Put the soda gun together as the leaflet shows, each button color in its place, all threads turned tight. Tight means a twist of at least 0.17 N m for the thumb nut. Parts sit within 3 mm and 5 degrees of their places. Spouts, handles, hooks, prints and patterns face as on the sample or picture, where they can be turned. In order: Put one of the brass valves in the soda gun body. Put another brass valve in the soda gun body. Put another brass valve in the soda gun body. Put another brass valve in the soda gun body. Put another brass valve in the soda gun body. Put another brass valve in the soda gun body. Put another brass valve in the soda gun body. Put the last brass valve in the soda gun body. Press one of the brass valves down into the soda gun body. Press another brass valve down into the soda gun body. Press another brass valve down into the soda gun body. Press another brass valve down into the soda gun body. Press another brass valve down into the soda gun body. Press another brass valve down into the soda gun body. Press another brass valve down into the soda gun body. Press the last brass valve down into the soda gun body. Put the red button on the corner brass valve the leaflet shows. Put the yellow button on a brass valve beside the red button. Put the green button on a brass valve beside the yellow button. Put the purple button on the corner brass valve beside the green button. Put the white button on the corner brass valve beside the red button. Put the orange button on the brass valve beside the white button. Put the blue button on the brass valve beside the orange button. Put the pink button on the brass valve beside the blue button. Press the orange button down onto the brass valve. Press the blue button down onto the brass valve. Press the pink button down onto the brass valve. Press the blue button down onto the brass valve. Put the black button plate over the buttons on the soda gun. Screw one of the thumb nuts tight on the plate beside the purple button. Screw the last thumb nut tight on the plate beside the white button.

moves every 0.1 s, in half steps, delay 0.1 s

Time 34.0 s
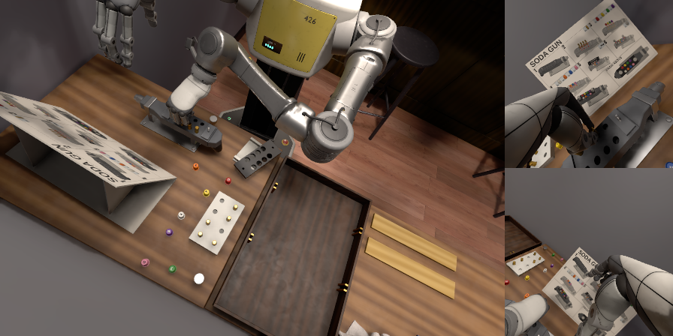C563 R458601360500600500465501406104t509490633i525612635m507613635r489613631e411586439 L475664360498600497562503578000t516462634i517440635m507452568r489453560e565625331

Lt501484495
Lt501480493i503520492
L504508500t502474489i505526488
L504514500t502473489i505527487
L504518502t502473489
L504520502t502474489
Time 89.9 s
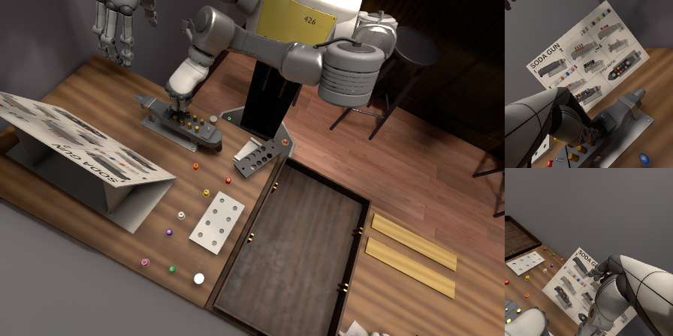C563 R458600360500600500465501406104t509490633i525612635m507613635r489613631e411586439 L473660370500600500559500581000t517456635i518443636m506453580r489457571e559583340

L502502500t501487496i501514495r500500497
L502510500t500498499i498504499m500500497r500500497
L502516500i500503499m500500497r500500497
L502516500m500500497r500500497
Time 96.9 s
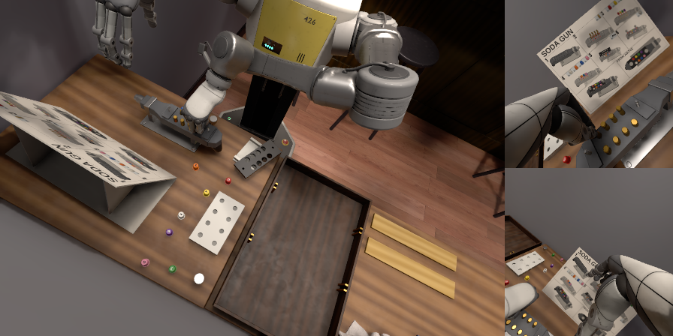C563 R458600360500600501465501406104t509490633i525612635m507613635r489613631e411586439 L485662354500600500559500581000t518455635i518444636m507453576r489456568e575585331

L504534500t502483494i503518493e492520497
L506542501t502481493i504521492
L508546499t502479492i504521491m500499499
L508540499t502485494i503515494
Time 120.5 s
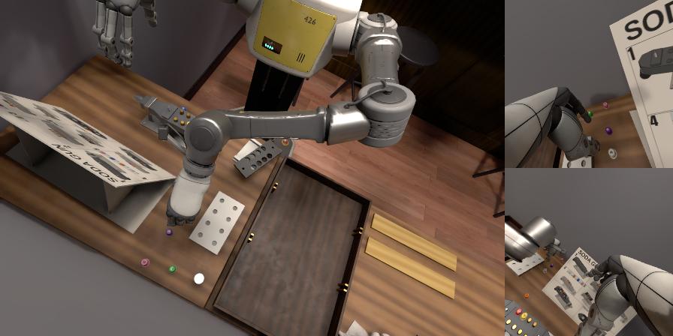C563 R458601360500600500465500406104t509490633i525612635m507613635r489613631e411586440 L480661288487599503513499599021t514476634i516423635m507453580r489456571e579593327

L501532402497462508500
L501536406497462506500
L504552420497464506500
L502566436495466506500
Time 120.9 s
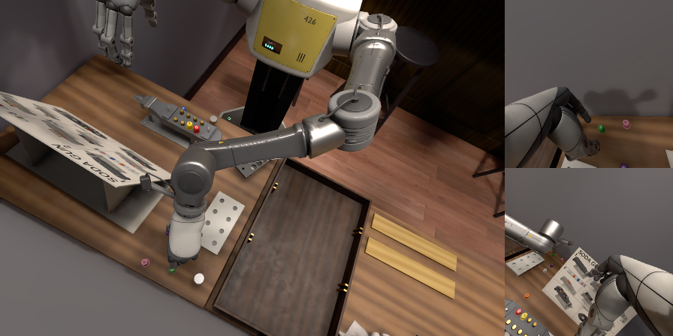C563 R458600360500600500465501406104t509490633i525612635m507613635r489613631e411586440 L480668267482598499486498599021t514476634i516423635m507453580r489456571e569603329

L501566464496476504500
L501554490496486504500
L502530502
hold
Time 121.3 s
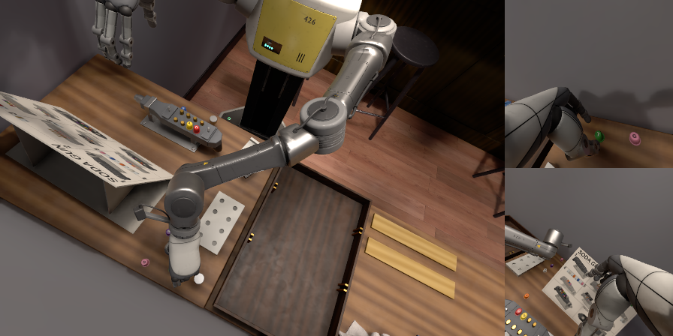C563 R457601360500600500465501406104t509490633i525612635m507613635r489613631e411586440 L479681260480598495471499596021t514476634i516423635m507453580r489456571e560617334

hold
hold
L500518500t501498500
L498534498t501495500i500504500
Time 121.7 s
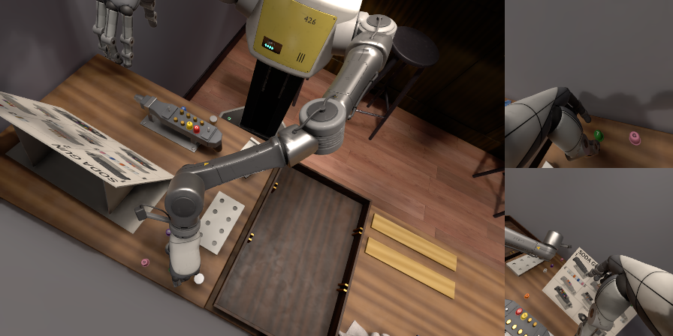C563 R458600360500600500465501406104t509490633i525612635m507613635r489613631e411586440 L479681260480598494471500596021t514476634i516423635m507453580r489456571e560617334

L496536500t501495500
L498520500t501495500i500504500
L502508502t501496500i500504500
Lt501496500i500504500
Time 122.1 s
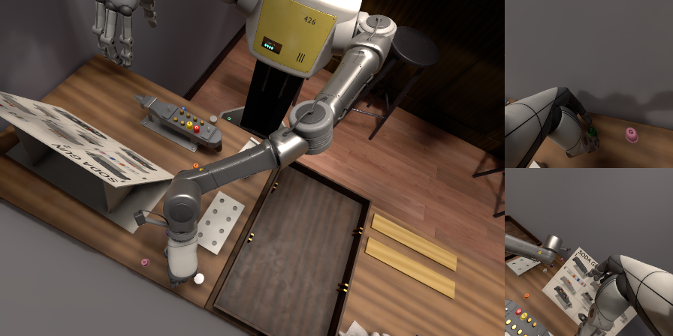C563 R457601360500600501465501406104t509490633i525612635m507613635r489613631e411586440 L478688259480598494471500596013t515470634i517427635m507453580r489456571e556623336

Lt501496500i500504500
Lt501496500i500504500
Lt501496500i500504500
Lt501496500i500504500
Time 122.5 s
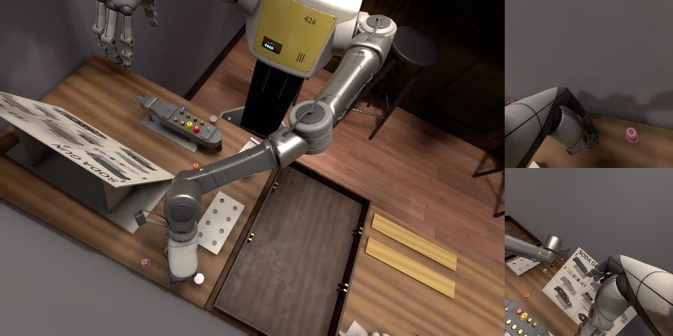C563 R458601360500600500465501406104t509490633i525612635m507613635r489613631e411586440 L478688259480598494471500596006t516465634i517432635m507453580r489456571e556623336

Lt500501500i500501500
L506494505t501489496i502512496m500500499r500500499
L505476507500502500500t502476491i504523491m500500496r500500497e500482498
L505454513500508500500t504467485i506531485e513460487
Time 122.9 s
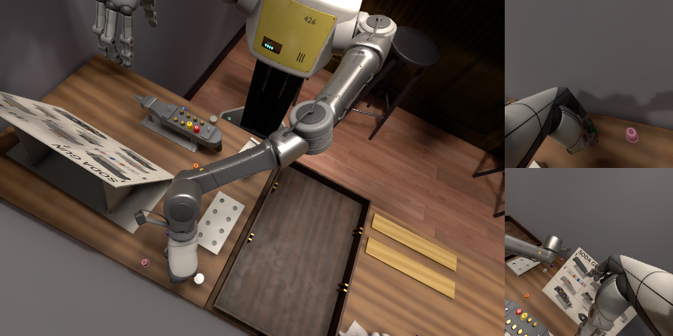C563 R457601360500600501465501406104t509490633i525612635m507613635r489613631e411586440 L478687260480598494472500596002t516462634i517435635m507453578r489456570e557621336

L503434534500520500500t503469486m500500497r500500497
L502422562500530500500t504469486m500500497r500500497
L504424581500536500500t503470486m500500497r500500497
L504430591502538500500t503470486m500500497r500500497e560436478
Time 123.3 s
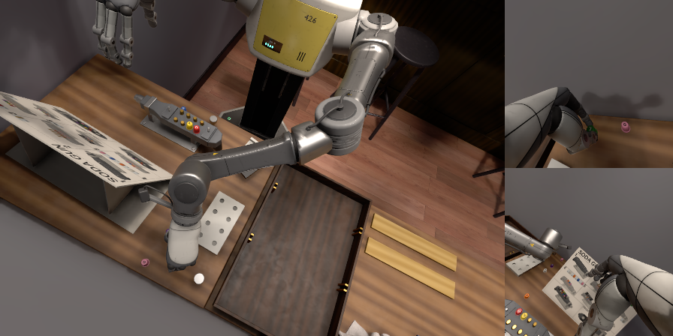C563 R458601360500600500465501406104t509490633i525612635m507613635r489613631e411585440 L478674268480598496487501599001t517461633i517435635m507452574r489456566e566610330

L499434594504538500500t503470486m500500497r500499497e551438489
L499434596502538500500t503470486m500500497r500499497e543444494
L499438598502538500500t503470486m500500497r500499497e539452496
L501446600502538498500t503470486i506531485m500500497r500499498e532460499
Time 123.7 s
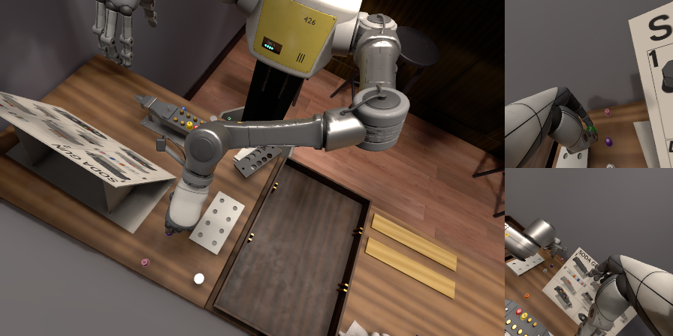C563 R457601360500600500465501406104t509490633i525612635m507613635r489613631e411586440 L477660288479598502514501599001t517461633i517435635m507452571r489455563e579596327

L500458604502538498500t503470486m500499498r500499498e526468500
L498470610504538500500t503470486r500498499e522478500
L497482612504538500500t503470486e516486500
L497492614502538500500t503470486e508490501
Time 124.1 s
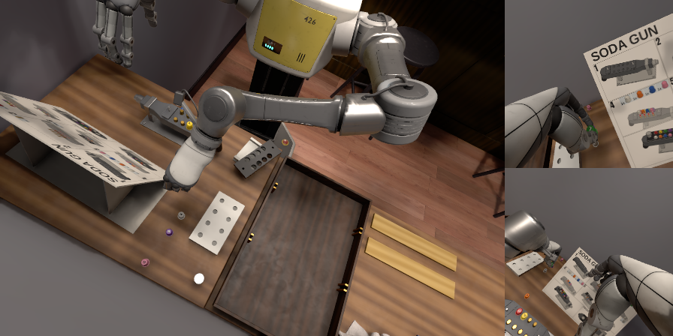C563 R458601360500600500465501406104t509490633i525612635m507613635r489613631e411586440 L477652313481598508543501590002t517461633i517435635m507451568r489453560e587588327

L497496614502540500500t503470486e500494502
L497498616502540500500t503470486e496498502
L497500616502538500500t503470486e492496503
L497500614502538500500t503470486
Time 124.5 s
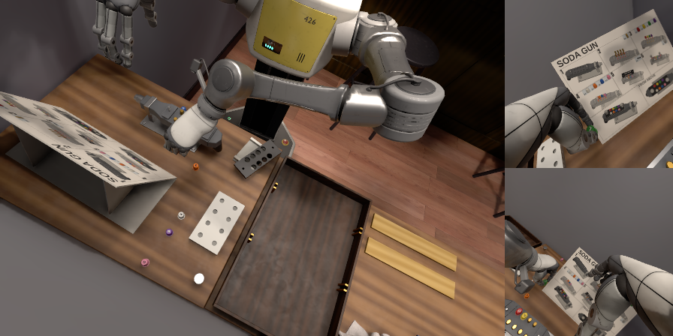C563 R458600360500600501465501406104t509490633i525612635m507613635r489613631e411586440 L476652335484598513564501577002t517461633i517435635m507451568r489453560e587586327

L497502612502538498500t503470487
L498508606502536498500t503470487
L499522576502526500500t503470486
L500532542502514500500t503470486
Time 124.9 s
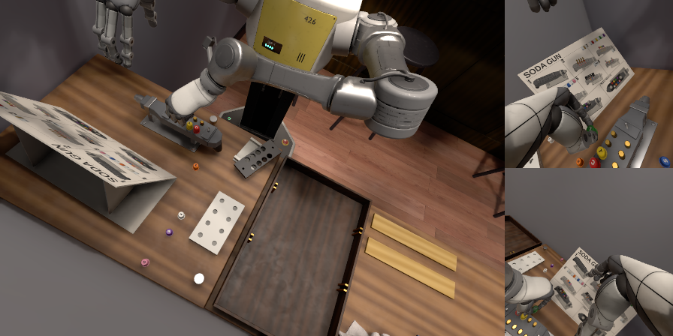C563 R458601360500600500465501406104t509490633i525612635m507613635r489613631e411586439 L475654357488598516581500558002t517461633i517435635m507451568r489453560e583586328

L502524516t503470486
Lt503470486
Lt503470486
Lt503470487
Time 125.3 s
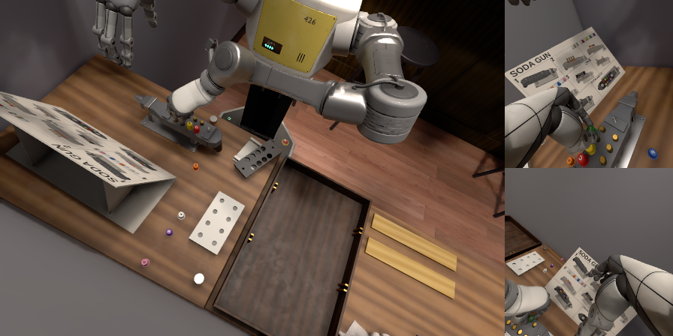C563 R458601360500600501465501406104t509490633i525612635m507613635r489613631e411586439 L475658360489598518583499555002t517461633i517435635m507451568r489453560e582590327

L502500502t503470487
L504512502t503470487
L506524503t503470486e498516496
L506524503t503470486
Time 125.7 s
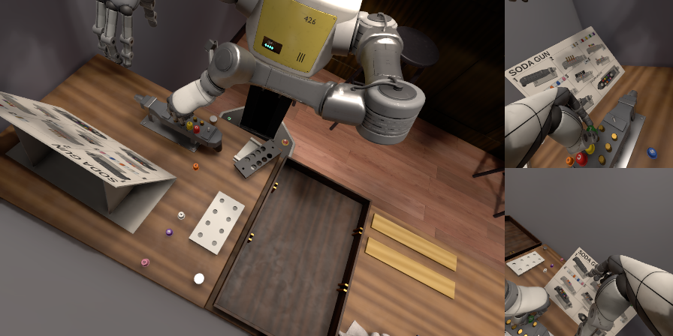C563 R457601360500600500465501406104t509490633i525612635m507613635r489613631e411586439 L475660361489598518583499555002t517461634i517435635m507451568r489453560e581591327

L504516502t503470486
L502510502t503470486
L502506500t503470487
L500502498t503470487
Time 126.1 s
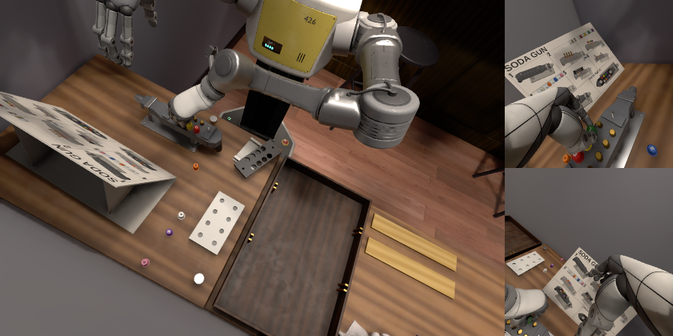C563 R458600360500600500465501406104t509490633i525612635m507613635r489613631e411586439 L475663361489598518583500555002t517461633i517435635m507451568r489453560e581594327

L498504496t503470487
L500504500t503470486
L504504502t503470486
L506510503t503470487
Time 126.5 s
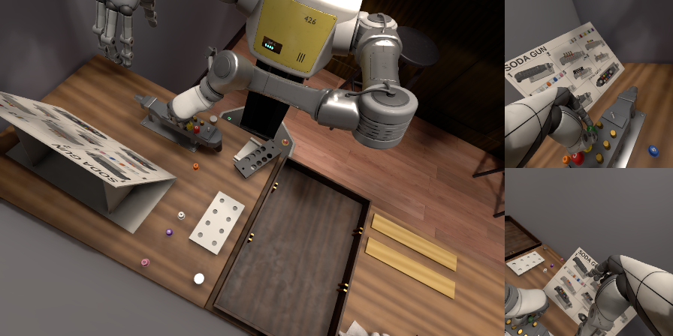C563 R457601360500600500465501406104t509490633i525612635m507613635r489613631e411586439 L475664360489598518583499555002t517461633i517435635m507451568r489453560e581594327

L506516503t503471487
L506522501t503471487
L506524501t503471487
L506520503500500500500t503471487
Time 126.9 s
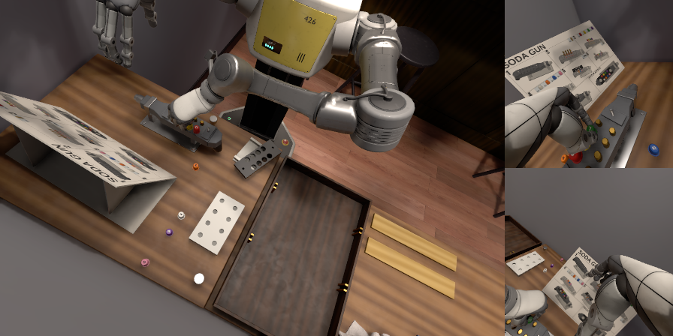C563 R458600360500600500465501406104t509490633i525612635m507613635r489613631e411586439 L475666360488598517583500555002t517461633i517435635m507451568r489453560e581596326

Lt503470486
Lt503470486
Lt503471487
Lt502477491i504524490
L504508502t501492498i501509498
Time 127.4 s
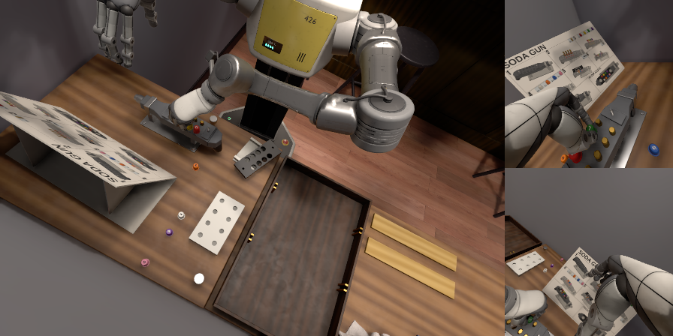C563 R458601360500600500465501406104t509490633i525612635m507613635r489613631e411586439 L475666360488598517583501555001t517460633i518435635m507451568r489453560e581597326

L502498502t500501500i499500500
L500496502i498500500
Li500500499
L504496502t500500499i500500499
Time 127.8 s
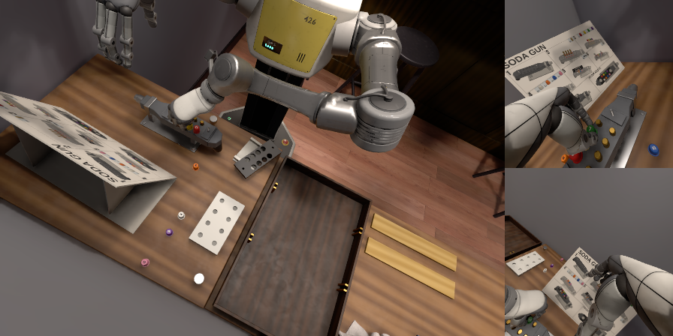C563 R457601360500600501465501406104t509490633i525612635m507613635r489613631e411586439 L475666360489598518583500555004t516463634i517433636m507451568r489453560e581596326

L504490502t500502500i500497500
L502472500t499509500i500493500m500501503r500502503e497472508
L503452492498498500500t498511501i499489500m499501506r500503507e503454510
L501442464496492498500i499493500m499500506r500503507
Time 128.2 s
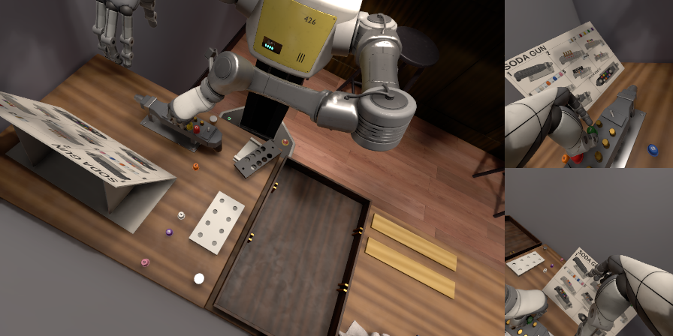C563 R458600360500600501465501406104t509490633i525612635m507613635r489613631e411586439 L475663360489598518583500555009t516466633i517429635m507452569r489454561e581594327

L500444432494488495500i499498500m500500507r500501506
L499462405494488495500t500502500m500501506r500500504
L498484391494488495500r500500503
L499496387492486495500m500500502e502498500
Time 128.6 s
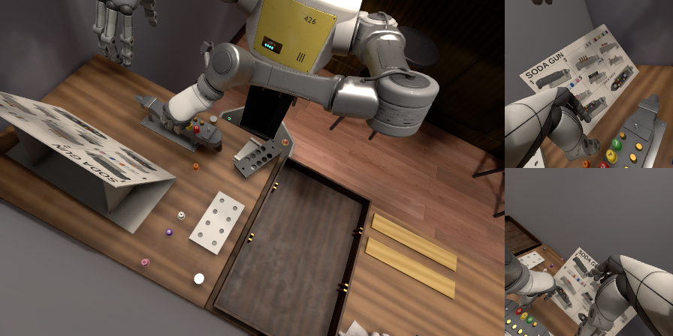C563 R458600360500600500465500406104t509490633i525612635m507613635r489613631e411586439 L475653347490599514579499561020t514474634i516422635m507453578r489456569e584585328

L499500387492486495500e498502500
L498506389492486495500e492510499
L498516391492486495500m500500501e488522497
L500532396492486495500e480532496
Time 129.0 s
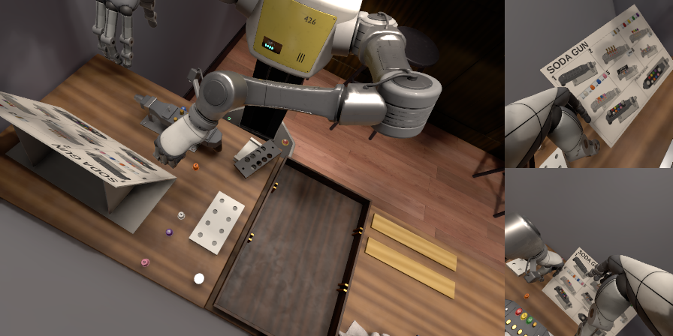C563 R458601360500600500465501406104t509490633i525612635m507613635r489613631e411586440 L474653323493599509573499568021t514475634i516423635m507453580r489456571e585585328

L499548400492486495500e472538497
L499560403492486495500
L498564409492486495500
L498570415492486495500
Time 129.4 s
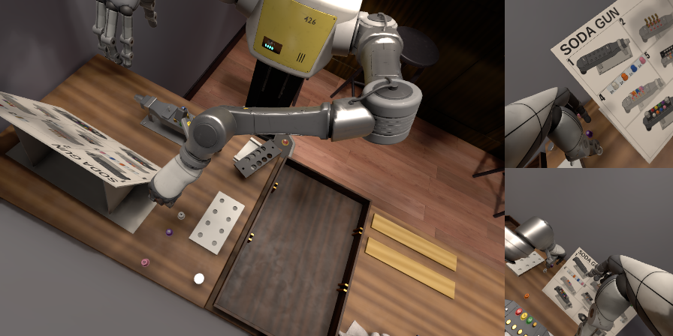C563 R458601360500600500465501406104t509490633i525612635m507613635r489613631e411586440 L473662300497600505566499575021t514475634i516423635m507453580r489456571e580592327

L497572423492488495500
L501566450494490497500e461552506
L502556478e473538506
L502530496e490528501
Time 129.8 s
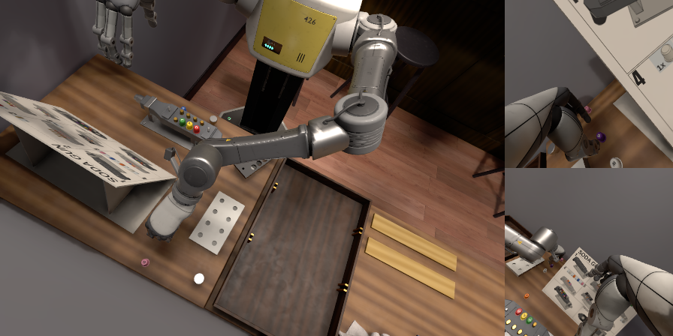C563 R457601360500600501465501406104t509490633i525612635m507613635r489613631e411586440 L473677284500600501559499581021t514475634i516423635m507453580r489456571e573604328

L502510502498500500500
hold
hold
L504518500t500499500
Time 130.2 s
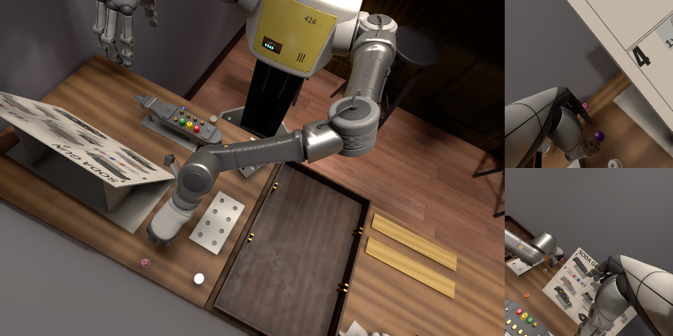C563 R458600360500600500465501406104t509490633i525612635m507613635r489613631e411586440 L473681284500600500558500581021t514475634i516423635m507453580r489456571e572606328

L504536500t501496500i500504500
L504536500
L502522502i500504500
L502510502t500497500i500504500
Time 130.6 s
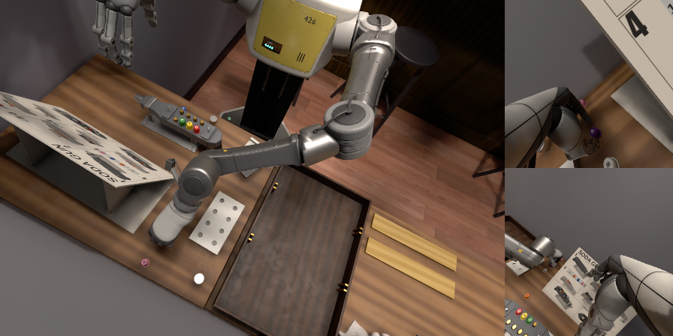C563 R458601360500600501465501406104t509490633i525612635m507613635r489613631e411586440 L473687283500600500558500581016t515472634i516425635m507453580r489456571e571610328

Li500504500
L504498502t500497500i500504500
Lt500497500i500504500
Lt500497500i500504500
